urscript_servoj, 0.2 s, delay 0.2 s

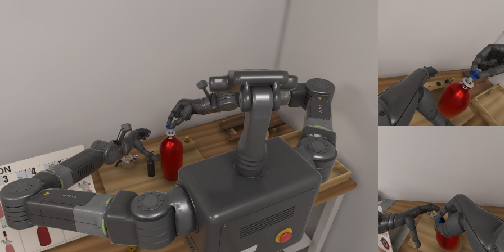R joints 90 47 -90 118 57 -39 106, 465 -8 263, -4 78 -63, 100 1 -6, 2, tips 15 33 124, 17 55 126, 7 45 63, -10 43 56, -22 42 51. L joints 80 54 -98 108 86 -14 60, 474 62 174, -14 -82 -56, -99 17 0, 96, tips 15 26 115, 21 -120 115, 4 -120 117, -13 -121 113, -28 -117 92. Torso joints 361. Base. Camera -443 359 1002, 71 -34 -61, -43 -90 1
servoj([1.5774, 0.8210, -1.5794, 2.0620, 1.0027, -0.6777, 1.8496]) # right
rq_move(249) # right
set_thumb([0.015, 0.033, 0.124]) # right
set_index([0.017, 0.055, 0.126]) # right
set_middle([0.007, 0.045, 0.063]) # right
set_ring([-0.010, 0.043, 0.056]) # right
set_little([-0.022, 0.042, 0.051]) # right
servoj([1.4023, 0.9477, -1.7054, 1.8882, 1.5073, -0.2363, 1.0496]) # left
rq_move(0) # left
set_thumb([0.015, 0.026, 0.115]) # left
set_index([0.021, -0.120, 0.115]) # left
set_middle([0.004, -0.120, 0.117]) # left
set_ring([-0.013, -0.121, 0.113]) # left
set_little([-0.028, -0.117, 0.092]) # left
set_torso([0.361])
set_base([0.000, 0.000, 0.0000])

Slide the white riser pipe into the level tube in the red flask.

servoj([1.5326, 0.8175, -1.6060, 2.0578, 0.9177, -0.6490, 1.8877]) # right
rq_move(255) # right
set_thumb([0.017, 0.042, 0.122]) # right
set_index([0.018, 0.047, 0.123]) # right
set_middle([0.007, 0.044, 0.063]) # right
set_ring([-0.010, 0.043, 0.055]) # right
set_little([-0.021, 0.042, 0.051]) # right
servoj([1.4014, 0.9476, -1.7057, 1.8883, 1.5075, -0.2354, 1.0488]) # left
set_thumb([0.015, 0.026, 0.114]) # left
set_ring([-0.013, -0.122, 0.112]) # left
set_base([0.000, 0.000, -0.0001])
